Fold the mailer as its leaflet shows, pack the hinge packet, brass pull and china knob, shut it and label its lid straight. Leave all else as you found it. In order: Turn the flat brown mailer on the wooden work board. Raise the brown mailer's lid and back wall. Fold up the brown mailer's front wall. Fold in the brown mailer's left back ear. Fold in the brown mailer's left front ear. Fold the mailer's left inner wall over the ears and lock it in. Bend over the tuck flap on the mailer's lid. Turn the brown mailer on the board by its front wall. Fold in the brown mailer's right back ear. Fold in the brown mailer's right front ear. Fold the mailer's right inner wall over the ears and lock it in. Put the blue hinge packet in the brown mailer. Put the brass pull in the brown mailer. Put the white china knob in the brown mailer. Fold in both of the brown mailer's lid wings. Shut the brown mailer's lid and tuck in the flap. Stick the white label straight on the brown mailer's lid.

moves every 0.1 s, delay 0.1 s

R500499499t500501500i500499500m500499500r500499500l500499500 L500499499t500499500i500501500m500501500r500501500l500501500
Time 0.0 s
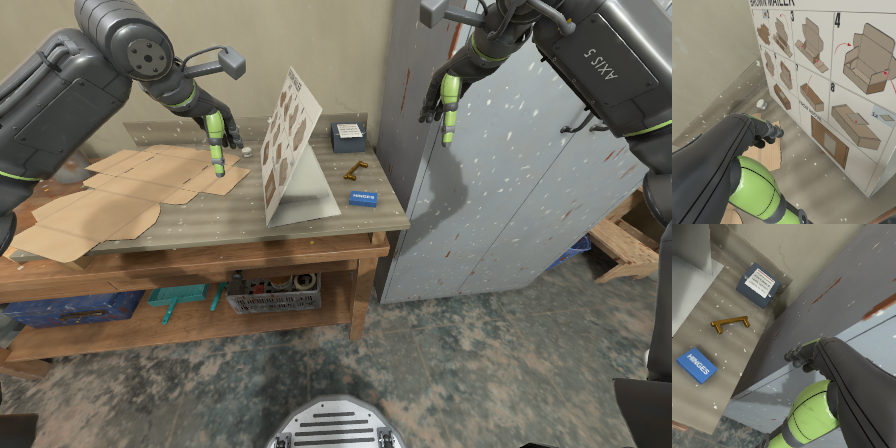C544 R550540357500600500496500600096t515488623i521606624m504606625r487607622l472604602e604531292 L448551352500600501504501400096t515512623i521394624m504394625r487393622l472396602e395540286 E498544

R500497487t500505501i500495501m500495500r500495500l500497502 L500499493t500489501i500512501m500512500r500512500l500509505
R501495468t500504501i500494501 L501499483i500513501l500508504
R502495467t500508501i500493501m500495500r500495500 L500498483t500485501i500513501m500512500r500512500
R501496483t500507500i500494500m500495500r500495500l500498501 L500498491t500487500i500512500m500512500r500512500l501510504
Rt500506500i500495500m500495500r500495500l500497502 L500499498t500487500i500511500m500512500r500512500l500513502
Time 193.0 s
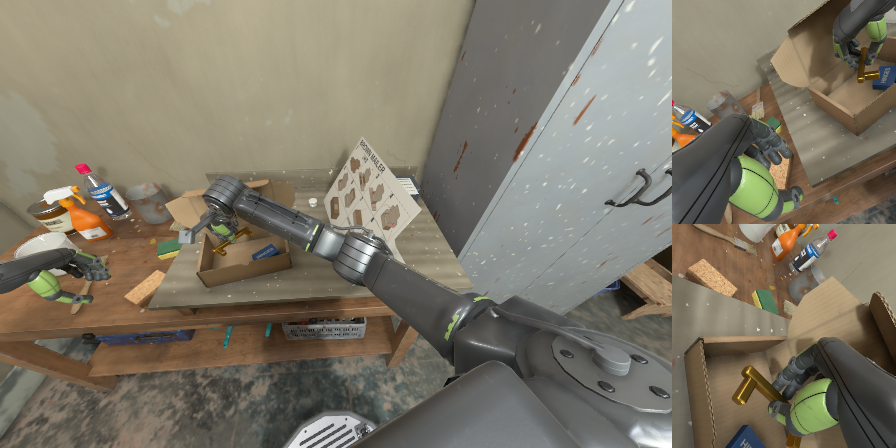C543 R427612353508598515413500549007t516533624i522556626m504555625r487551622l473552609e516585313 L379599308517598510507509401034t515478624i521429626m504429625r487428621l472426610e373565204 E476543

hold
R496509500e497494501
R492520502500499500500e495491502
R493527504e496492502
R496529506e497494501
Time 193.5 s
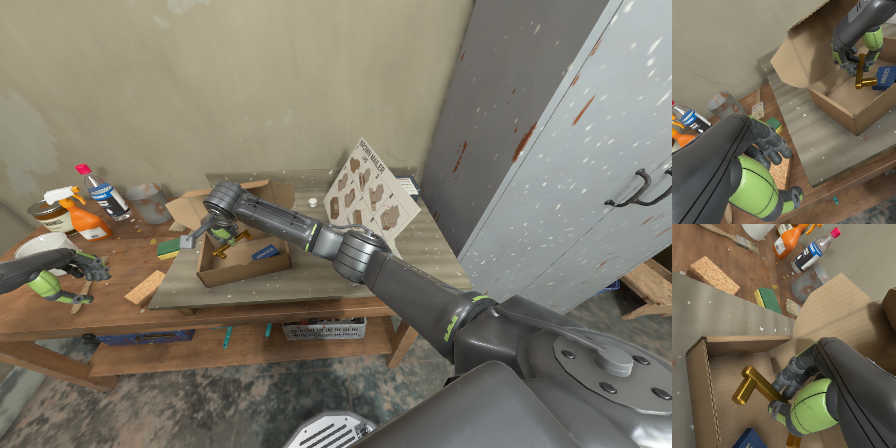C543 R425619354508598515412500548007t516533624i522556626m504555625r487551622l473552609e515582314 L379599308517598510507509401034t515478624i521429626m504429625r487428621l472426610e373565204 E476543

R499530507e496495500
R500527506e495496499
R501520502e495498499
R501514500e496499498
R501511499e496499498
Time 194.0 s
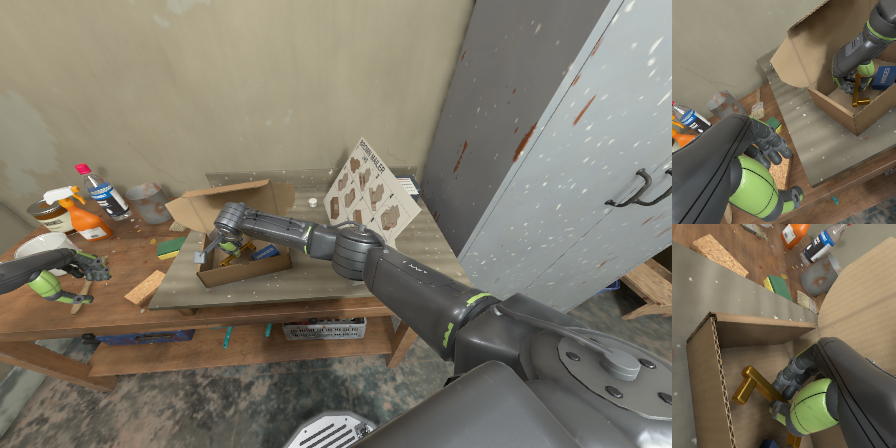C543 R423633356508598515412500548007t516533624i522556626m504555625r487551622l473552609e514581314 L379599308517598510507509401034t515478624i521429626m504429625r487428621l472426610e373565204 E476543

R502510499e496500498
R502505499
hold
hold
hold
hold
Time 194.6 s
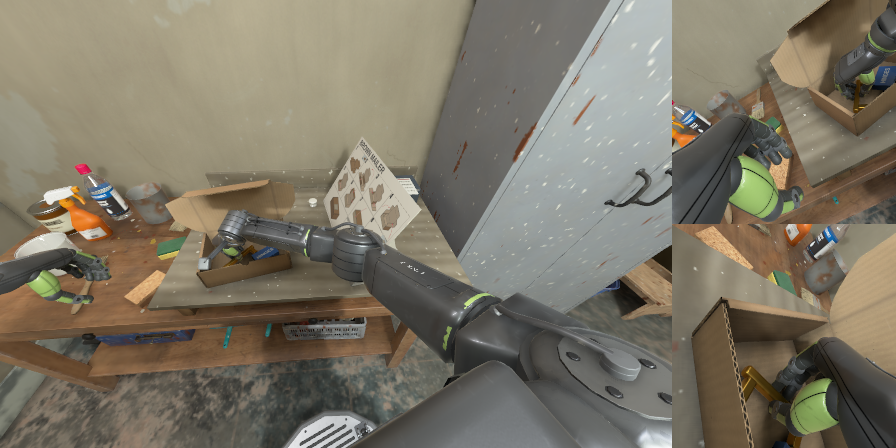C543 R423637357508598516412500548007t516533624i522556626m504555625r487550621l473552609e514581314 L379599308517598510507509401034t515478624i521429626m504429625r487428621l472426610e373565204 E476543

R502499499
hold
hold
Rt499517494i498490496m500494496
Rt500506499i499497499m500498499r500499500
Rt500499500i500501500m500501500r500501500l500501500
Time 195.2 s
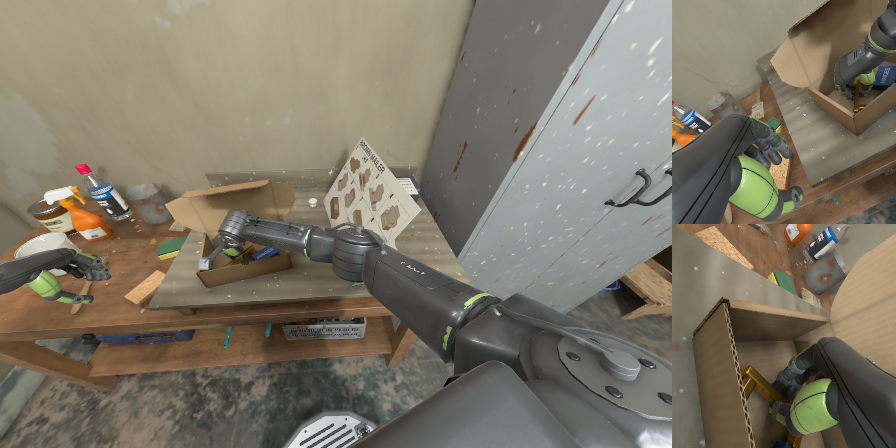C543 R423638357508598516412500548008t516533624i521557626m504556625r487550621l473552609e514581314 L379599308517598510507509401034t515478624i521429626m504429625r487428621l472426610e373565204 E476543

Rt500497500i501503500m500503500r500504500l500504500
R502498499t500495500i501505500m500505500r499507501l500506500
Rt499492499i500511499m500511500r500511500l500512500
Rt499496499i500508499m500508500r501508499
Rt500499500i499504500r501509500l500508500
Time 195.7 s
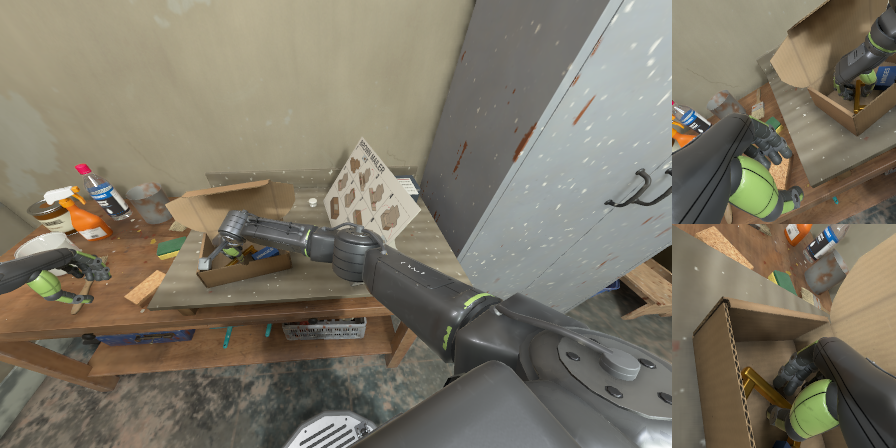C543 R423637356508598515412500548025t515525624i522566625m504565625r487560621l473563609e514581314 L379599308517598510507509401034t515478624i521429626m504429625r487428621l472426610e373565204 E476543

Rm500501500r500507500l500506500
hold
Rt500501500r500502500
hold
hold
R502488499e499492504
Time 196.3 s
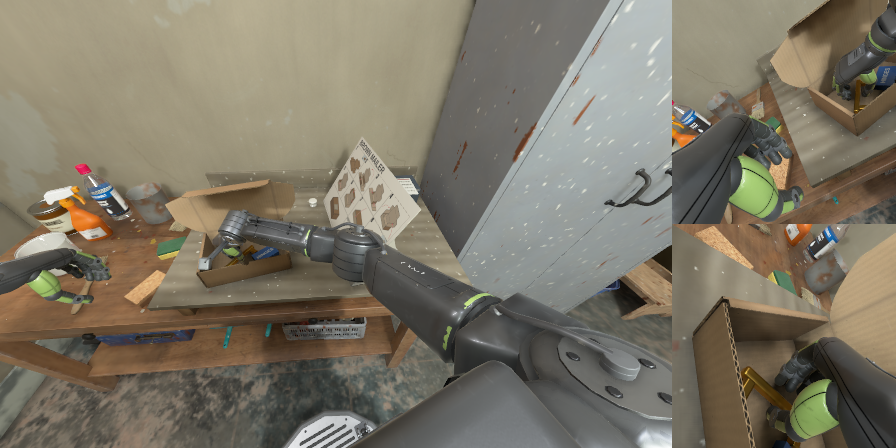C543 R423638357508598515412500548024t515527624i521567626m504566625r488567621l473569609e514581314 L379599308517598510507509401034t515478624i521429626m504429625r487428621l472426610e373565204 E476543

R502476498e502483509
R503465496e504481511
R504459491t500494500i500506499m500506500r500506500l500506500e506482510
R507454487500501500500t500484500i500516499m500516500r500516500l500514500
R511453483502502500500i500515500m500515500l500513500
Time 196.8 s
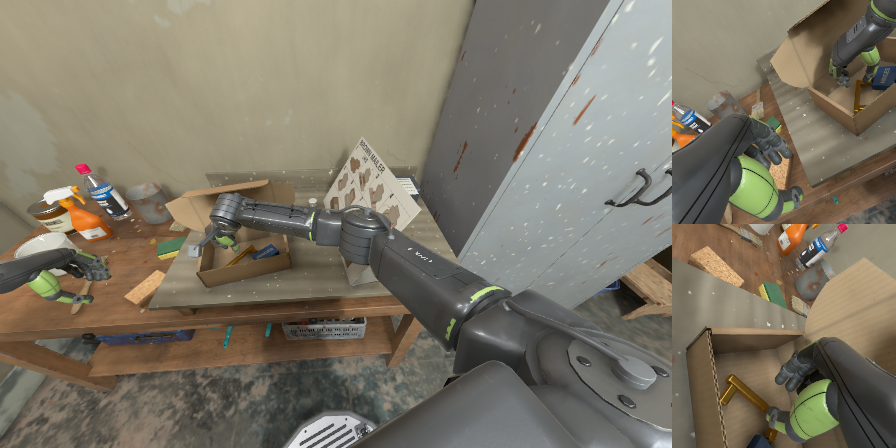C543 R425619353508598516412499548036t515521624i521573625m504573625r488573622l473575609e519572320 L379599308517598510507509401034t515478624i521429626m504429625r487428621l472426610e373565204 E476543

R520459480506504500500r500510500
R529464477509507500500l500505500
R532466479509509500500
R531463483508509500500e517483509
R529459490506509501500
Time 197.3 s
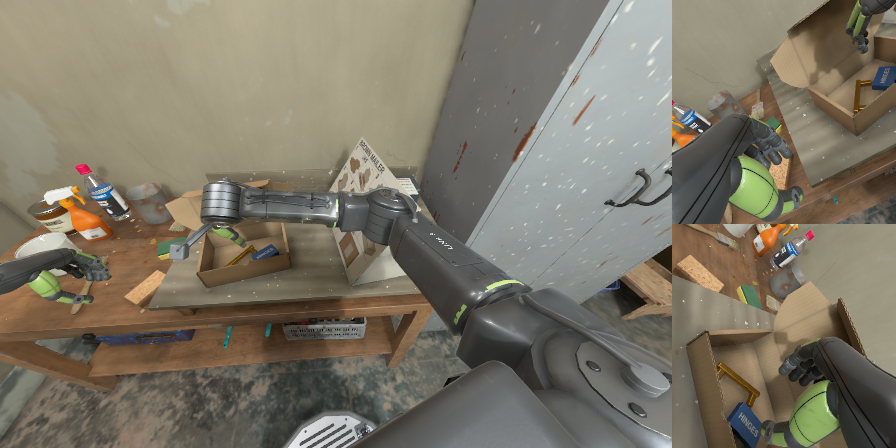C543 R438598343510595529419491558056t515511624i521582626m504582625r488583622l473586609e530565326 L379599308517598510507509401034t515478624i521429626m504429625r487428621l472426610e373565204 E476543

R526457498503508502500
R524456508500508504500
R524457516498507504500
R524461524496506504500
R523464530495506505500
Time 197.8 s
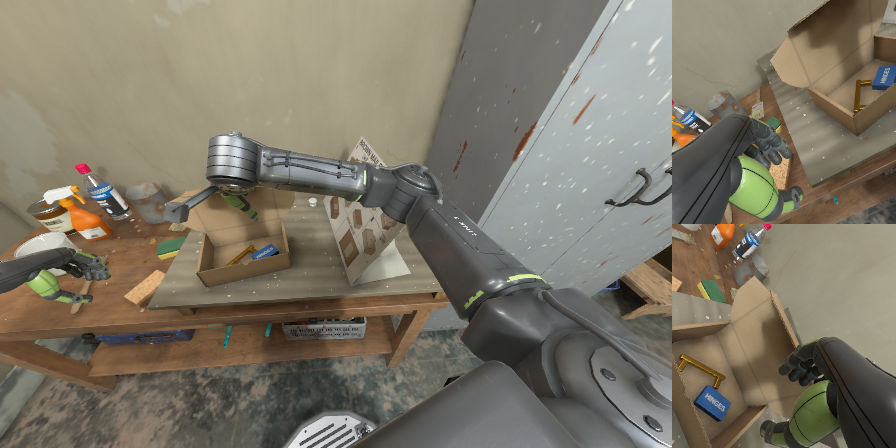C543 R451576349507596528429486569056t515511624i521582626m504582625r488583622l473586609e539556329 L379598308517598510507509401034t515478624i521429626m504429625r487428621l472426610e373565204 E476543

R521469535494505505500
R521473539493504505500e513488502
R521478543492504505500e512488501 Le500499502
R521481545492504505500
R521486545492503505500
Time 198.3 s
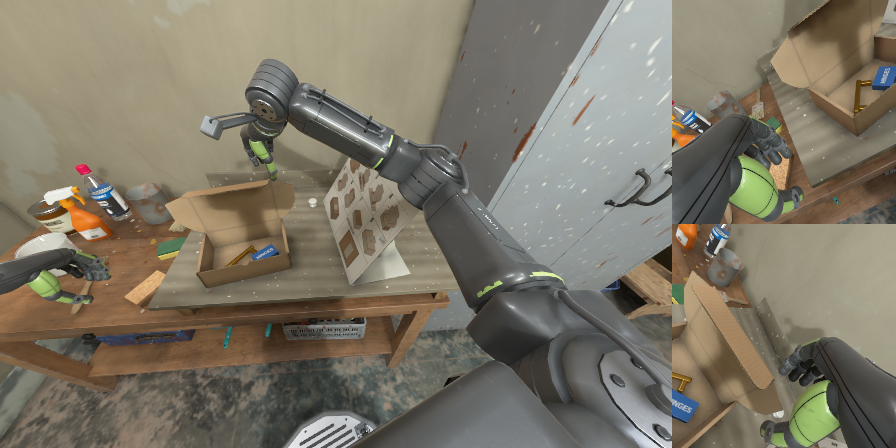C543 R462563371501599513436490576056t515511624i521582626m504582625r488583622l473586609e546550330 L379599308517598510507509401034t515478624i521429626m504429625r487428621l472426610e373565204 E476543

R521487546492502505500
R521490546492503504500
R519492543493503503500
R512495526496502502500
R505497508
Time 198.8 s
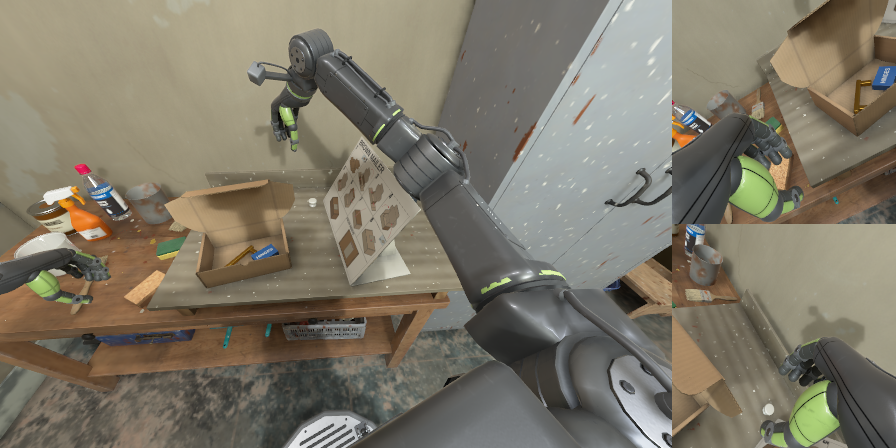C543 R470558392494600499440497580056t515511624i521582626m504582625r488583622l473586609e541544329 L379599308517598510507509401034t515478624i521429626m504429625r487428621l472426610e373565203 E476543

hold
hold
R502500499
B505505500
B514514499
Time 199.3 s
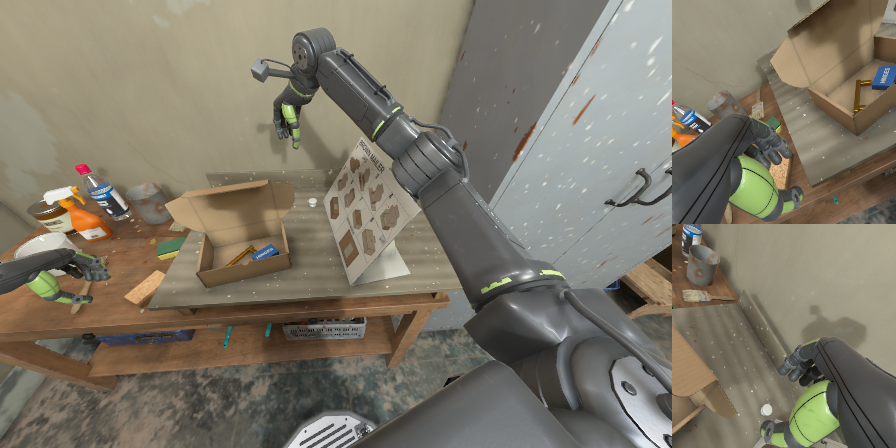C543 R470558393494600500440497580056t515511624i521582626m504582625r488583622l473586609e540544329 L378598308516598510507509401034t515478624i521429626m504429625r487428621l472426610e372565204 E476543

B524524499
B533532499
B539539499
B542542498
B543543498
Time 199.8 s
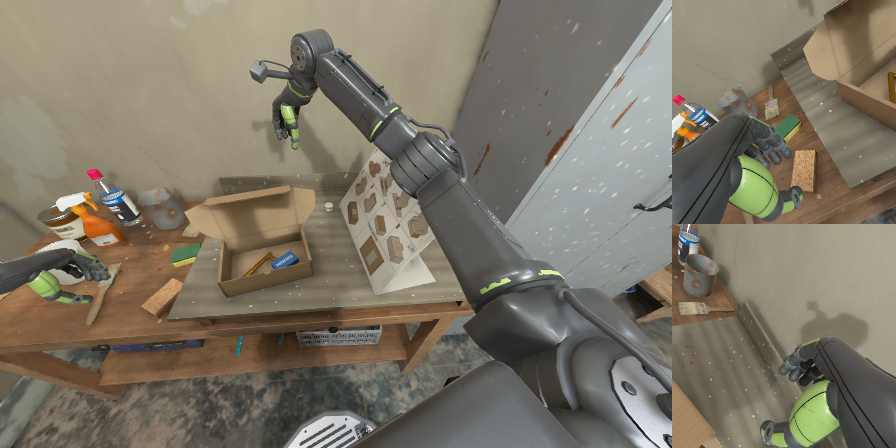C543 R470559393494600499440497580056t515511624i521582626m504582625r488583622l473586609e541543329 L378599308517598510507508401034t515478624i521429626m504429625r487428621l472426610e373565204 E476543

B542541498
B538537499
B531531499
B523523499
B514514499
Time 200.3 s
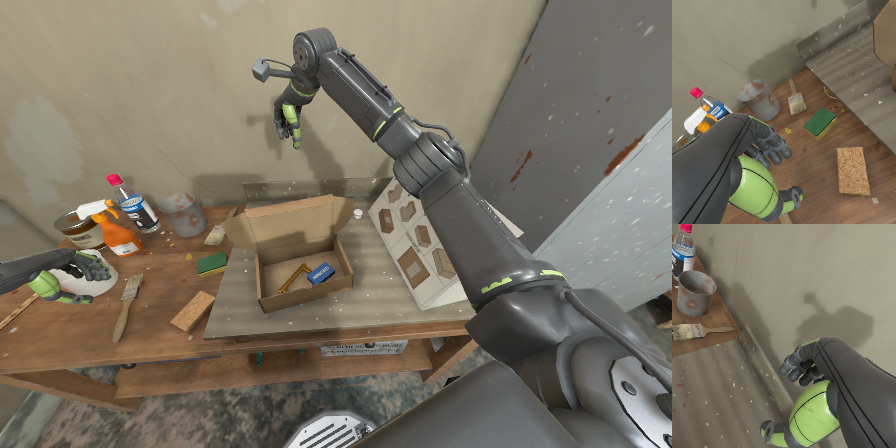C543 R471559392495600499440497580056t515511624i521582626m504582625r488583622l473586609e544544328 L380599308517598510507509401034t515478624i521429626m504429625r487428621l472426610e375565203 E476543

hold
hold
hold
hold
hold
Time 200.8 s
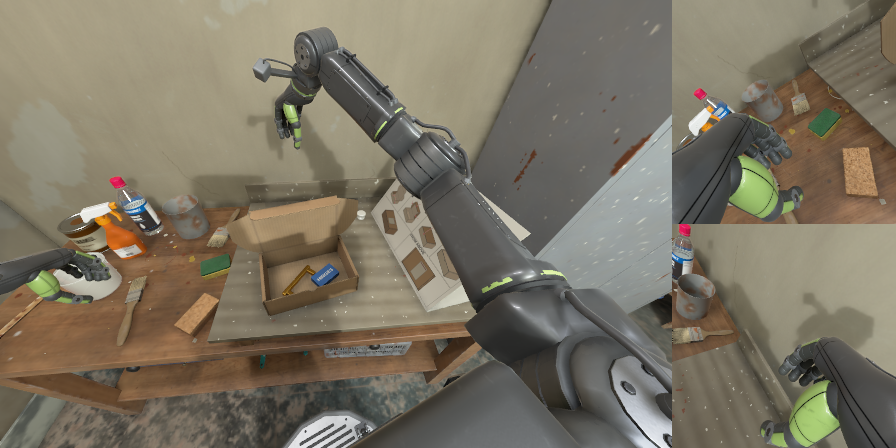C543 R471558393494600500440497580056t515511624i521582626m504582625r488583622l473586609e540544329 L379598308516598510507509401034t515478624i521429626m504429625r487428621l472426610e372565204 E476543

hold
hold
hold
hold
hold
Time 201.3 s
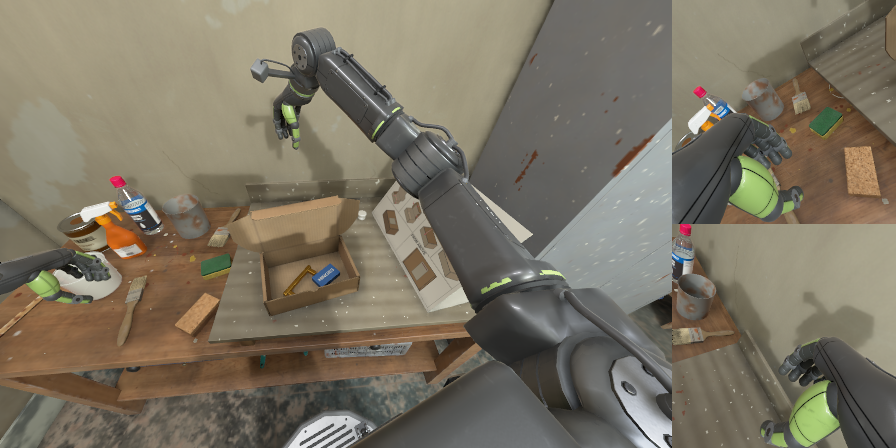C543 R471558392494600500440497580056t515511624i521582626m504582625r488583622l473586609e541544329 L379599308517598510507509401034t515478624i521429626m504429625r487428621l472426610e373565204 E476543

hold
Re493506499
Re489511499
Re485513499
Re487511498
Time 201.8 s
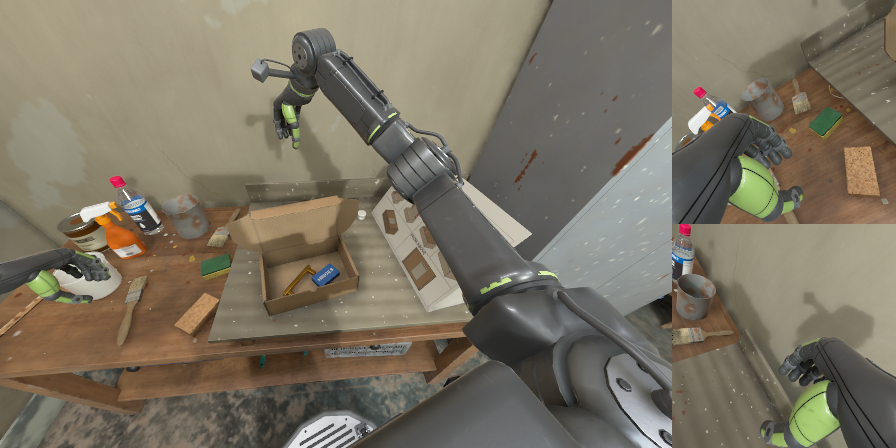C543 R470558392494600499440497580056t515511624i521582626m504582625r488583622l473586609e538547329 L379599308517598510507509401034t515478624i521429626m504429625r487428621l472426610e373565204 E476543

R502499499e485509498
Re486508497
Re486508497
Re489505498
hold
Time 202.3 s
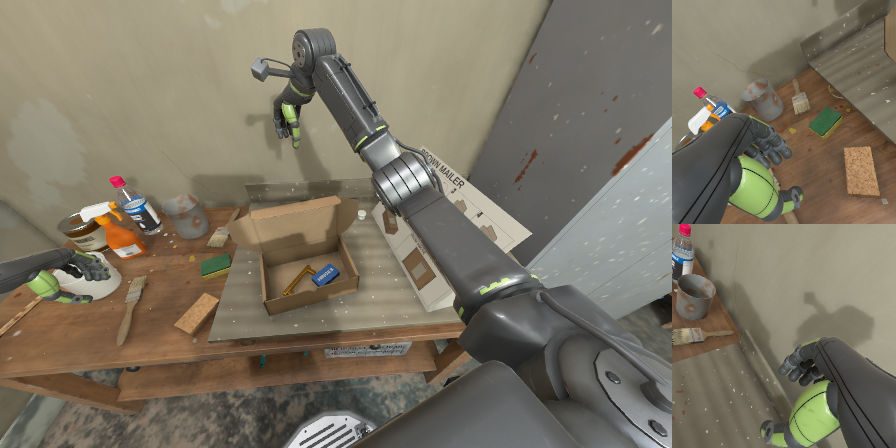C543 R470558392494600499440497580056t515511624i521582626m504582625r488583622l473586609e532552327 L379598308517598510507509401034t515478624i521429626m504429625r487428621l472426610e373565204 E476543

hold
hold
hold
R517514503499501502500
R531530507497502505500
R539537510496503505500
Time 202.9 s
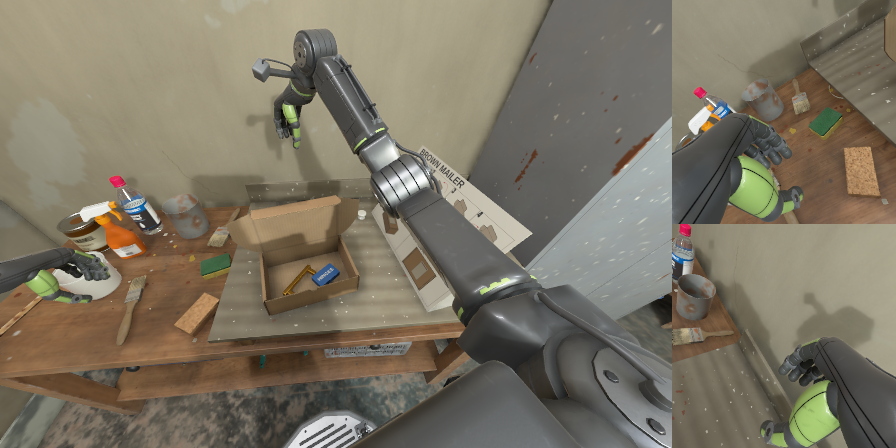C543 R475562394492600498441497581056t515511624i521582626m504582625r488583622l473586609e538559329 L379598308517598510507509401034t515478624i521429626m504429625r487428621l472426610e373565204 E476543

R538535510496503505500
R536535509496503504500
R535534508496503504500
R535534508497504503500
R535534509498505502500
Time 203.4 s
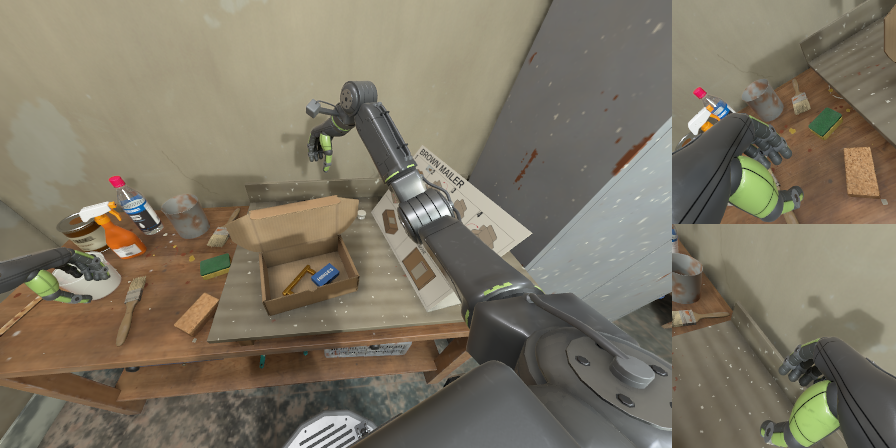C543 R493582399483598492446498584056t515511624i521582626m504582625r488583622l473586609e551574327 L379598308517598510507509401034t515478624i521429626m504429625r487428621l472426610e373565204 E476543

R535535509498505502500
R536535509498505502500
R535534509499505501500
R535534509500505500500
R534535509500506500500
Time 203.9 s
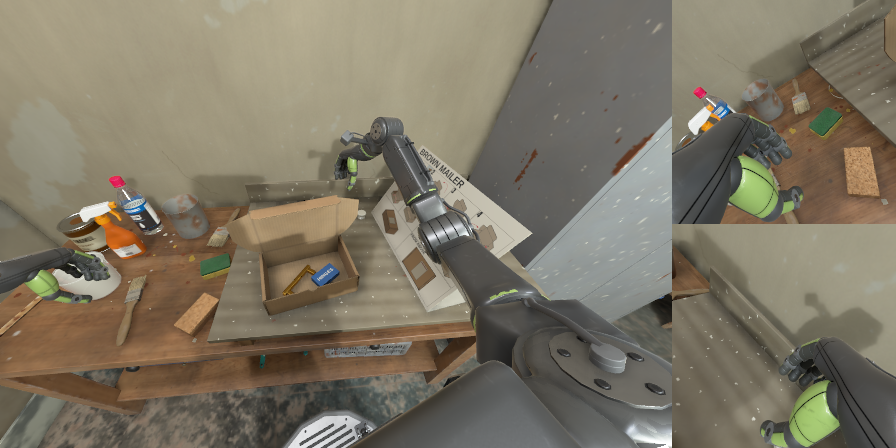C543 R512602404480597490455499589056t515511624i521582626m504582625r488583622l473586609e562583322 L379598308517598510507509401034t515478624i521429626m504429625r487428621l472426610e373565204 E476543

R534535508500507499500
R534535508500507499500
R532532507501506499500
R519519504501504499500
R507505501
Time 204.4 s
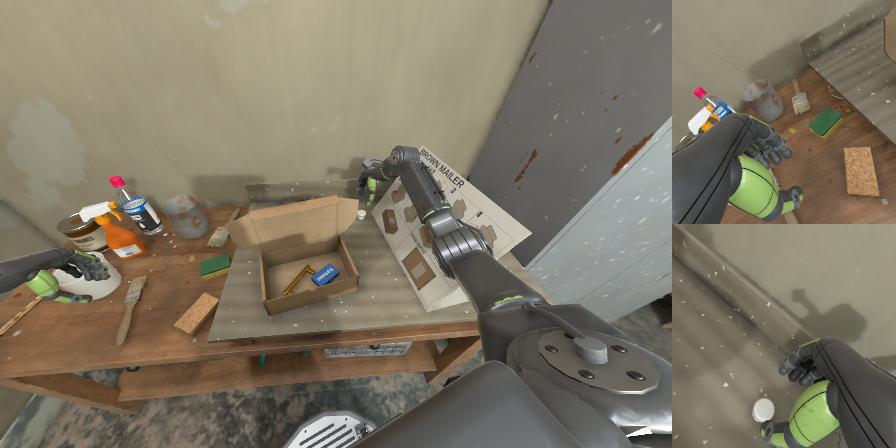C543 R529620409480598493465500594056t515511624i521582626m504582625r488583622l473586609e568589319 L379598308517598510507509401034t515478624i521429626m504429625r487428621l472426610e373565204 E476543

hold
hold
hold
R500499499
R499499499
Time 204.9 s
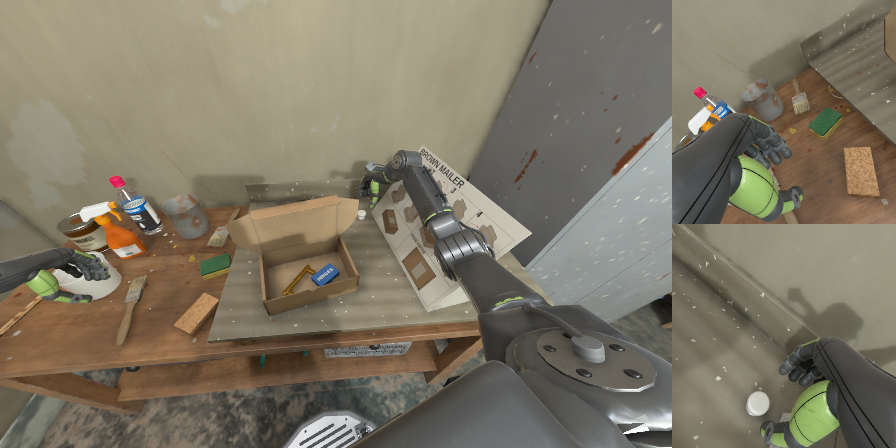C543 R530621409480598493466500594056t515511624i521582626m504582625r488583622l473586609e568589319 L379598308517598510507509401034t515478624i521429626m504429625r487428621l472426610e373565204 E476543

hold
hold
hold
R496509499
R492519500t500502500r500497500l500497500
R493522500t500507500i500497500m500499500
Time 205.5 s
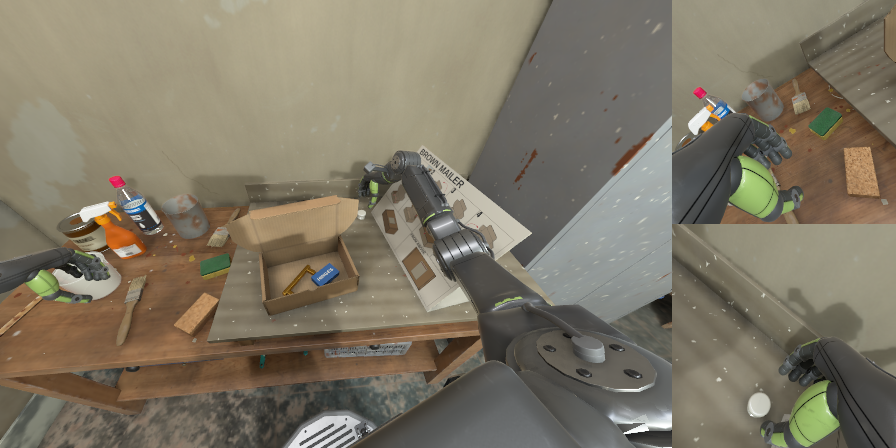C543 R528624410480598493466500594056t515511624i521582626m504582625r488583622l473586609e566590319 L379598308517598510507509401034t515478624i521429626m504429625r487428621l472426610e373565204 E476543

R495519500t500503500m500497500
R498516499t500507500i500496500m500498500
R500514498t500498500i500499500m500498500
R501513498
R501512499i500501500
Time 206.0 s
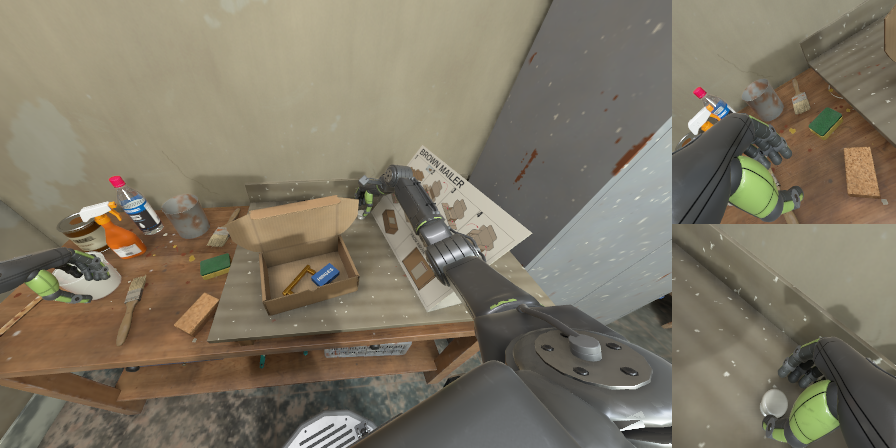C543 R526634410480598493466500594048t515516624i521579626m504580625r488580622l473583609e564592317 L379598308517598510507509401034t515478624i521429626m504429625r487428621l472426610e373565204 E476543

R500507499t500499500
hold
hold
hold
hold
hold
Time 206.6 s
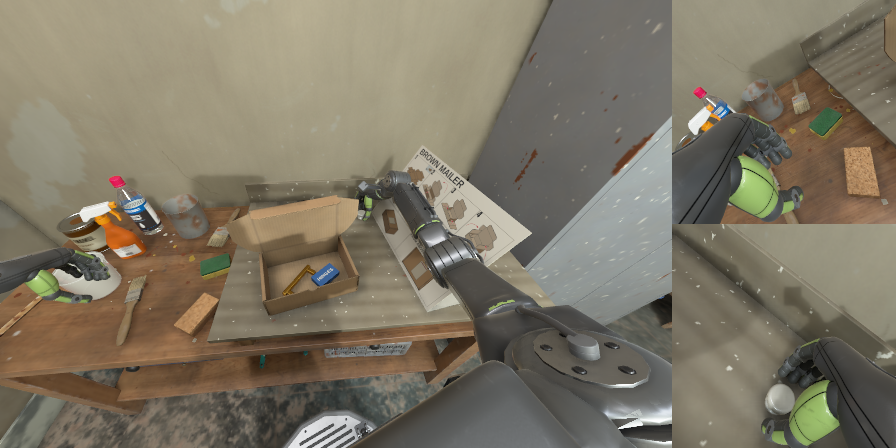C543 R526637410480598493466500594050t515514624i521580626m504580625r488580622l473583609e564593317 L379598308517598510507509401034t515478624i521429626m504429625r487428621l472426610e373565204 E476543

R501499500
R502499500
hold
R501498499
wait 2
Rt500505500i500495500m500495500r500495500l500496500
hold
Rt500505500i500495500m500495500r500495500l500496500
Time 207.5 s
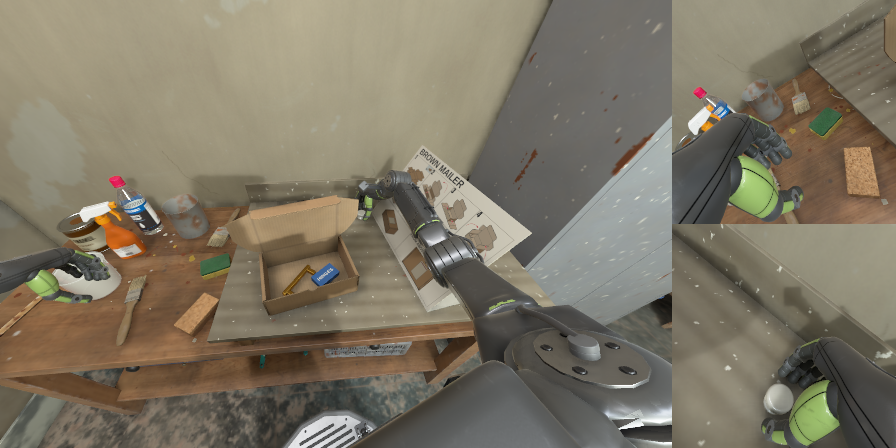C543 R526637410480598493466500594046t515516624i521577626m504577625r488578622l473581609e564593317 L379598308517598510507509401034t515478624i521429626m504429625r487428621l472426610e373565204 E476543

Rt500504500i500494500m500495500r500495500l500496500
Rt500504500i500494500m500495500r500495500l500496500
Rt500504500i500494500m500495500r500495500l500496500
Rt500504500i500494500m500495500r500495500l500496500
Rt500504500i500494500m500495500r500495500l500496500
